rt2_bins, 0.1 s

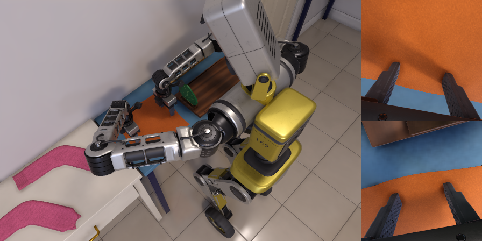R 404 103 793, 0 0 -100, -100 3 0, 61. L 410 307 793, 0 0 -100, -100 4 0, 61. Base. Camera -205 489 1796, 43 -32 -84, -69 -72 -8

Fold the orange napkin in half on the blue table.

0 128 127 128 128 128 128 136 129 128 128 128 128 128 137 128 128 128
